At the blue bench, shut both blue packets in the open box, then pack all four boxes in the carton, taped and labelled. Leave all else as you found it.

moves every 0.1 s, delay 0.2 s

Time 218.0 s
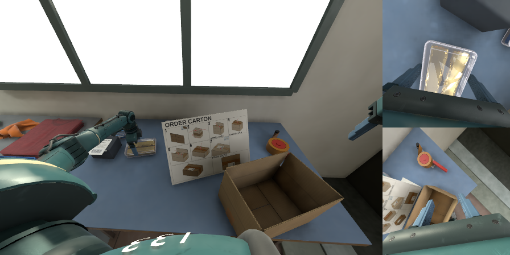C539 R610563312519594528582500443060e628536231 L421650390499600505482494598110e410578314 E523539

L500507499
L500502499500500500500
hold
hold
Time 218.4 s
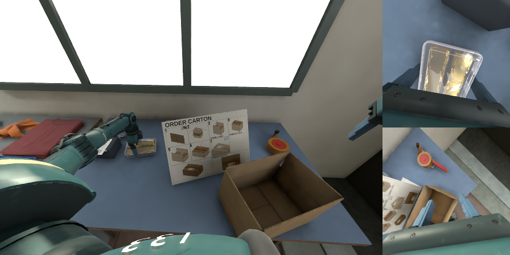C539 R610563312519594528582500443060e628536231 L422654390500600500482500598110e416579317 E523539

L500500500500500500494
hold
L500500500500500500494
L500500500500500500494
hold
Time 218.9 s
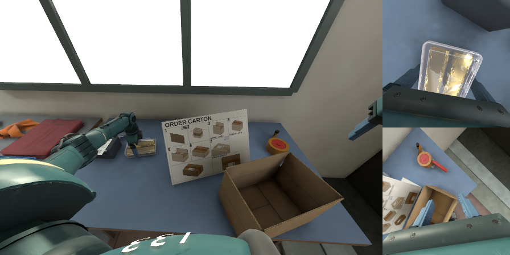C539 R610563312519594528582500443060e628536231 L421654390500600500482500598106e415579317 E523539

L500500500500500500494
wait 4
L500487500
L500473501
L500467501
L501466499e485486498
L504456495500501499500e479482496
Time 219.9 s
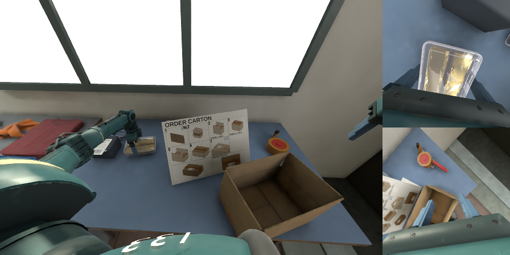C539 R610563312519594528582500443060e628536231 L421648390500600500482500598106e413577316 E523539

L508445491499503499500
L510439489499504500500
L511439488499503499500
L511440488499503499500
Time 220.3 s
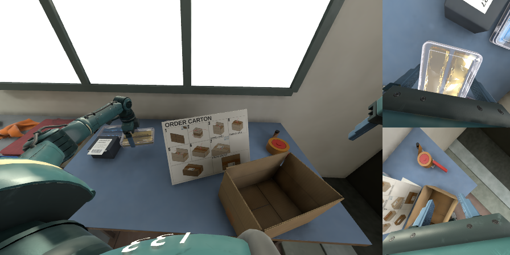C539 R610563312519594528582500443060e628536231 L423632388500600500483500599106e404570314 E523539

L510441487499504499500
L511440486499505499500
L512441486499505500500e498479504
L513444486499505500500e497474503
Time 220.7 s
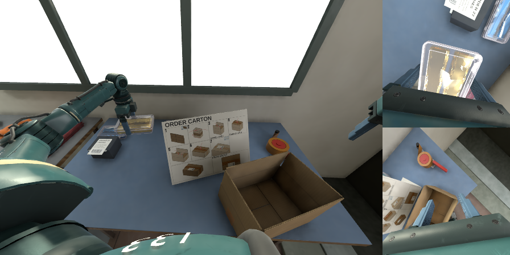C539 R610563312519594528582500443060e628536231 L427603382500600499490501599106e399562314 E523539

L512449485499506499500e497472503
L511454486499506499500e497473501
L511459487499505499500e497469501
Re500501500 L512461486500506500500e497466498
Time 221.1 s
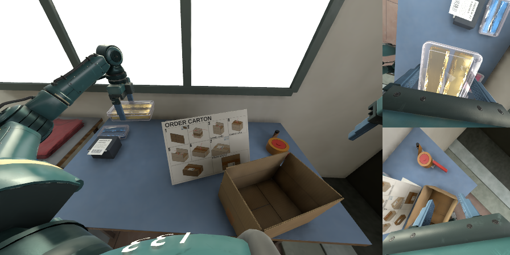C539 R610563312519594528582500443060e628536231 L432579375500600498498502600106e398552315 E523539

L513462484500507500500e498465497
L516462480500508499500e499465496
L520463476500511499500e499466493
L527468469500516500500e501471494
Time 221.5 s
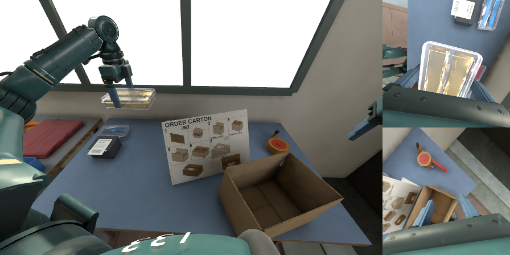C539 R610563312519594528582500443060e628537231 L438562369500600498507502600106e397538315 E523539

L534475463500519500500e503477496
L540490460500521500500e504484499
L543505459500522500500e507491503
L546514462500522501500e512494508
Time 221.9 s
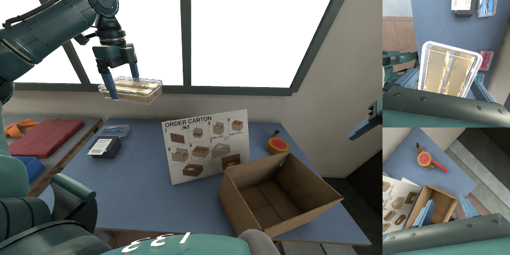C539 R610563312519594528582500443060e628536231 L449548355499600498530502595106e397525312 E523539

L548516465501521501500e518494513
L550516468501520500500e524493516
L551515469500519500500e531491518
L553513472500518500500e539489519
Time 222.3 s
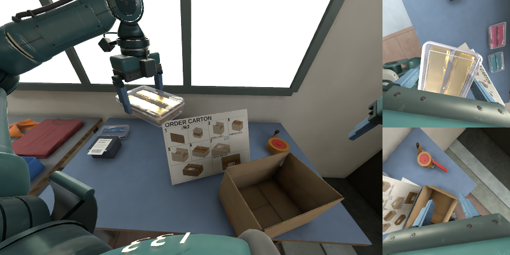C539 R610563312519594528582500443060e628536231 L468553338497600500559502581106e403521315 E523539

L555511474500516499500
L557511476500515499500
L558512478500514499500
L559516480499513499500
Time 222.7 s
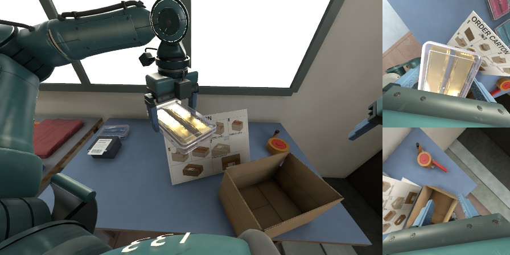C539 R610563312519594528582500443060e628537231 L491559326496600502578502562106e419517323 E523539

L558519482499512498500e557500508
L556524485499510498500
L555528487499509498500
L552534489499508498500e551525503
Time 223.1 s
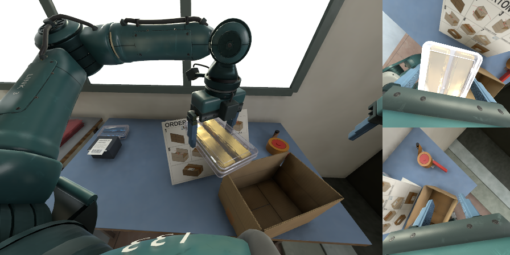C539 R610563312519594528582500443060e628537231 L515566317496600502589503546106e443515328 E523539

L550538491499508497500e547528500
L547542492499507497500e543525496
L543543493499505497500e539526494
L533536495500504498500
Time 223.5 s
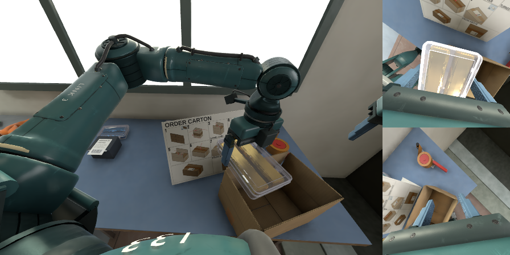C539 R610563312519594528582500443060e628537231 L537580312497600501594502534106e466523329 E523539

L523527497500503498500
L513514499
L505504500
hold
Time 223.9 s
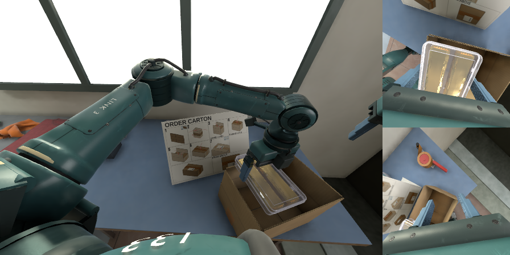C539 R610563312519594528582500443060e628536231 L551596310499600501596501528106e479532326 E523539

hold
L500513499
L499527499
L499536499
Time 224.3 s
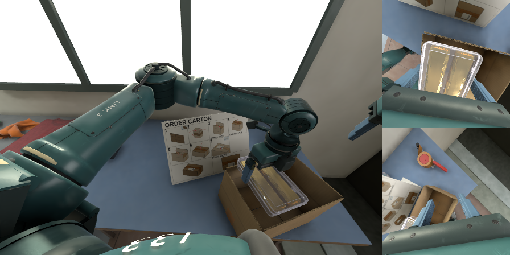C539 R610563312519594528582500443060e628537231 L553597310500600500596500528106e480533326 E523539

L500538499
L500541500e504519499
L500542500
L500543500
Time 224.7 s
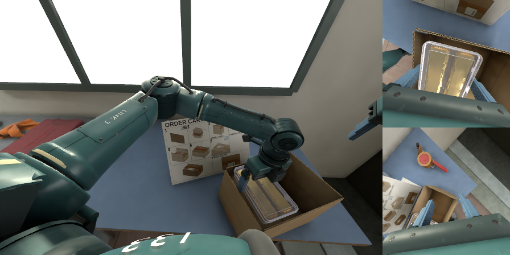C539 R610563312519594528582500443060e628537231 L553611310500600500596500528106e481542326 E523539

L499542499
L499542499
L500542500e505523493
L500536500e505519493
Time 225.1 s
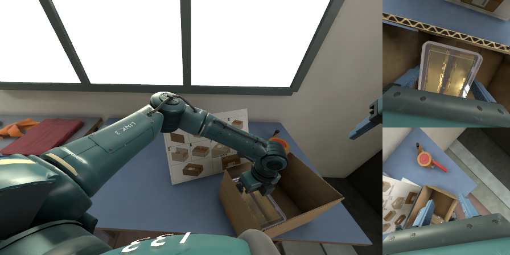C539 R610562312519594528582500443060e628536231 L553630310500600500596500528106e483551325 E523539

L500528500e504516494
L500522500e502513495
L500515500
L500508499
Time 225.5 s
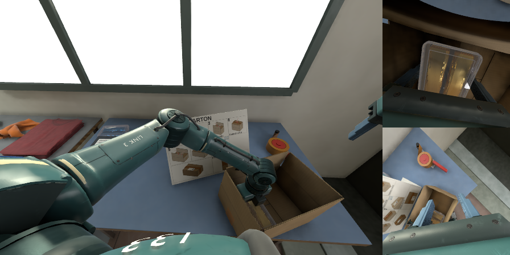C539 R610563312519594528582500443060e628537231 L553647310500600500596500528106e485561322 E523539

hold
hold
hold
L500500500500500500510
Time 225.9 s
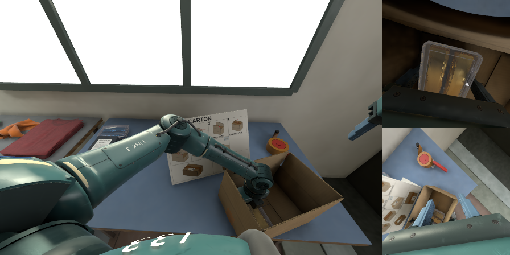C539 R610563312519594528582500443060e628537231 L553652310500600500596500528106e486564321 E523539

hold
hold
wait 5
L499488500
L500477500
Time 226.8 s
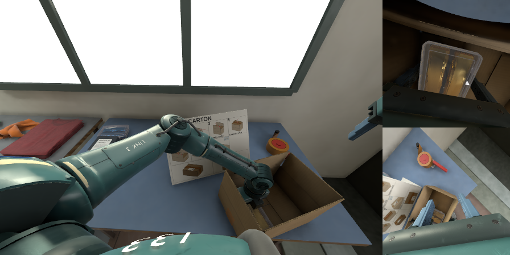C539 R610563312519594528582500443060e628537231 L553652310500600500596500528110e486564321 E523539

L500471501
L500468500
L501462501e495476507
L501458500e496474506
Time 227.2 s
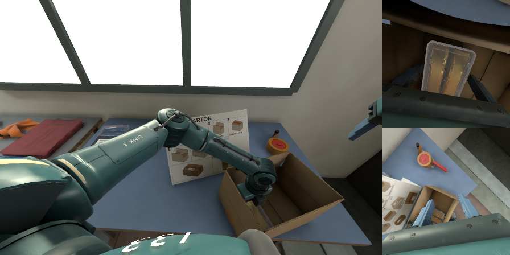C539 R610563312519594528582500443060e628537231 L552643310500600500596500528110e484559323 E523539

L500455500e496473505
L500455500e496474504
Re500501500 L500455500e495475503
L500455501e495475502
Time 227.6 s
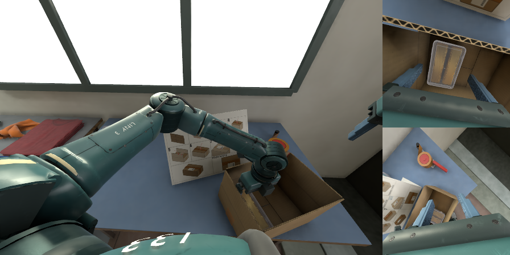C539 R610563312519594528582500443060e628537231 L553626310500600501596500528110e482549326 E523539

L500455501
L497457500
L479467502499500500500
L459478505
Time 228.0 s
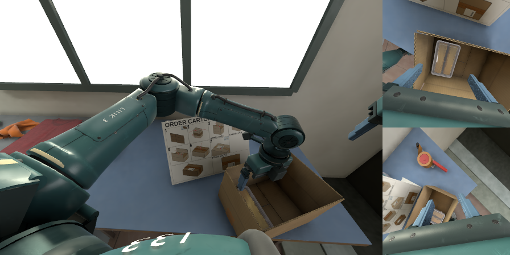C539 R610563312519594528582500443060e628537231 L552605310500600501596500528110e480537327 E523539

L448485506499500501500e450488513
L446489505e450489509
L446491503e446492506
L446490503e445493502
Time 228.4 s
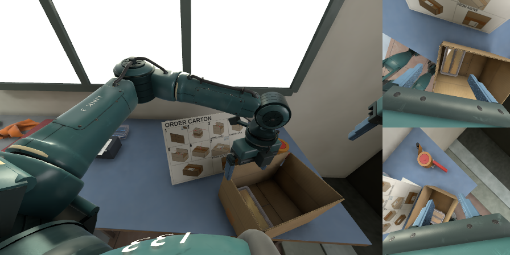C539 R610563312519594528582500443060e628537231 L537593311500600500596500528110e465531331 E523539

L446491502
L447493501
L456497500500500500500
L469500500
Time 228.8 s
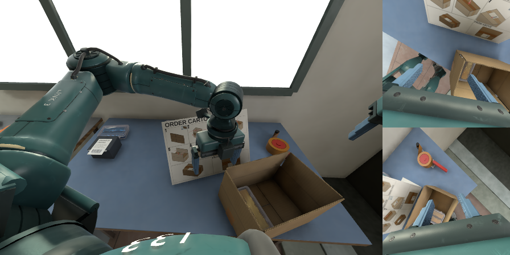C539 R610563312519594528582500443060e628537231 L514589313500600500596500528110e441528332 E523539

L484502500
hold
hold
hold
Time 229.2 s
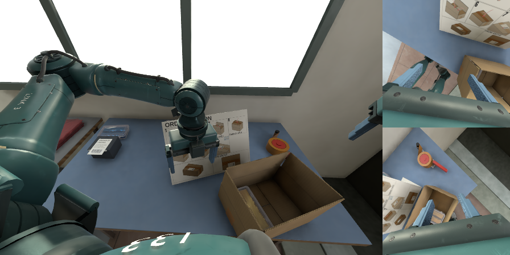C539 R610563312519594528582500443060e628537231 L500588313501600500596499528110e426529329 E523539

hold
R500504500e500503500 L500504500e501502500
R500510500e500509500 L500510500e500508500
R500517500e500515499 L500516500e500515500
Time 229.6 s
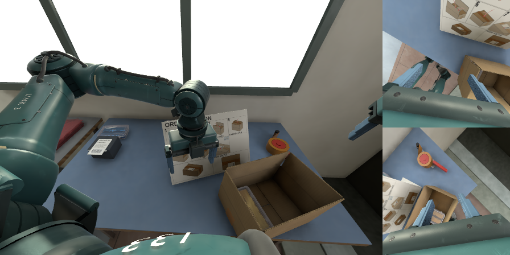C539 R610563312519594528582500443060e628536231 L500588313500600500596500528110e426529329 E523539

R500523500e500520499 L500522500e500521500
R500524500e500522499 L500525500e500523500
R500523500e500523500 L500523500e500523500
R500522500e500523500 L500522500e500522500
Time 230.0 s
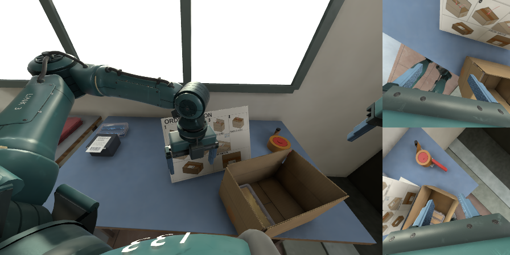C539 R610564312519594528582500443060e628538231 L500589313500600500596500528110e426530329 E523539

R500523500e500522500 L500522500e500522500
R500523500e500522500 L500523500e500522500
R500522500e500522500 L500522500e500522500
R500520500e500522500 L500520500e500521500
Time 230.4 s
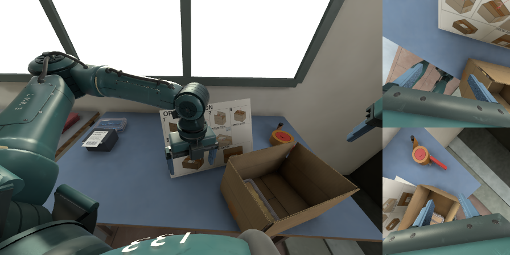C539 R610565312519594528582500443060e628537231 L500590313500600500596500528110e426529329 E523539

R500520500e500521500 L500520500e500521500
R500520500e500520500 L500520500e500521500
R500518500e500520500 L500518500e500519500
R500512500e500516501 L500512500e500515499
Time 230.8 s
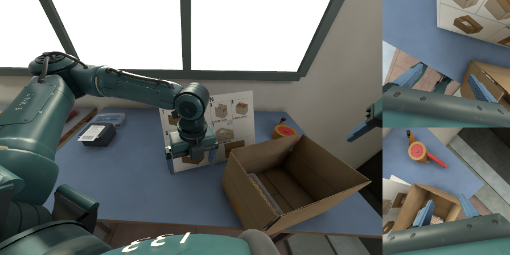C539 R610564312519594528582500443060e628537231 L500590313500600500596500528110e426529330 E523539

L500505500
R500501500
R500500500
hold
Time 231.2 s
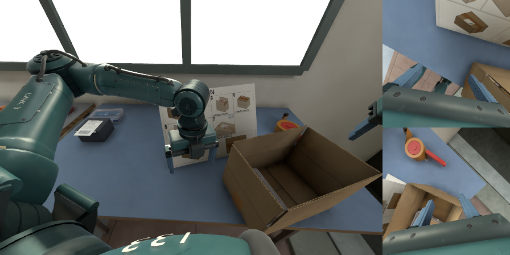C539 R610563312519594528582500443060e628536231 L500588313500600500596500528110e426528329 E523539

hold
hold
B500502499
B499507497
B498513494
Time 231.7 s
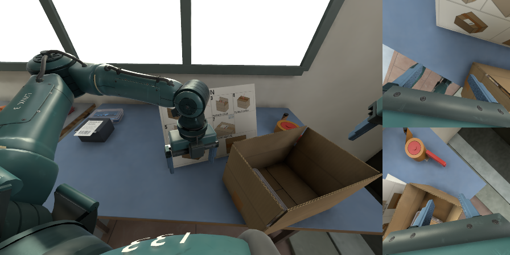C539 R610563312519594528582500443060e628536231 L500589313500600500596500528110e426528329 E523539

B498518492
B497523490
B497527488
B496529486
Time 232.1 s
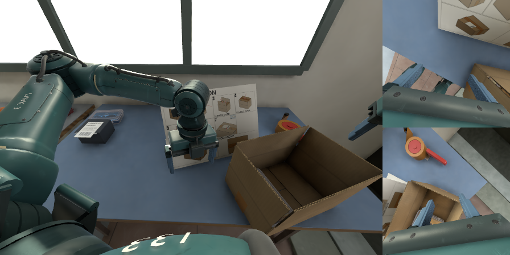C538 R610563312519594528582500443060e628536231 L500589313500600500596500528110e426528329 E523539

B496532485
B496534484
B496535483
B496536483
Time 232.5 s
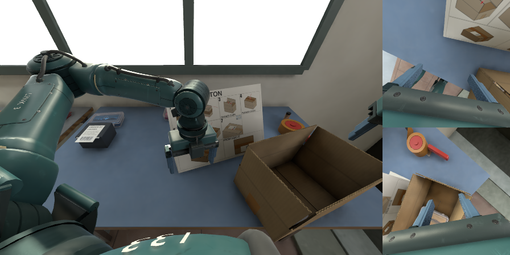C539 R610563312519594528582500443060e628536231 L500589313500600500596500528110e426529329 E523539

B496536483
B496535484
B496533485
B496530486
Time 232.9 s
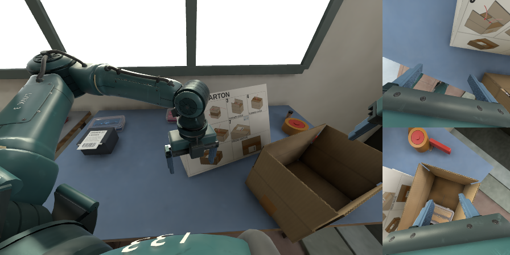C539 R610563312519594528582500443060e628536231 L500589313500600500596500528110e426529329 E523539

B496526488
B497523490
B498519491
B499514493
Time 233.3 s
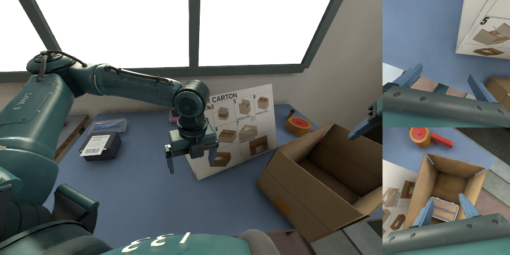C539 R610563312519594528582500443060e628536231 L500589313500600500596500528110e426528329 E523539

B499509496
hold
hold
hold
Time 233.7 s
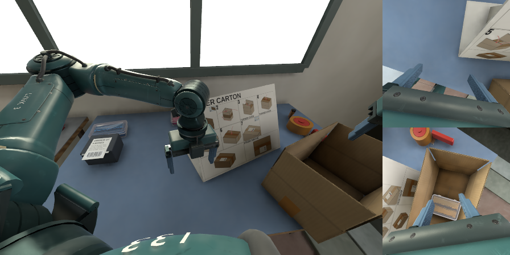C539 R610563312519594528582500443060e628536231 L500589313500600500596500528110e426529329 E523539

hold
hold
L498484504500499498500
L496467510499497495500
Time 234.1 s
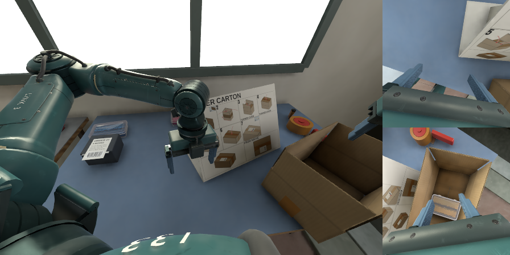C539 R610563312519594528582500443060e628536231 L500589313500600500596500528110e426529329 E523539

L494454516498494493500
L492446521498493492500
L491444525497491491500
L489447530496488490500e479492487
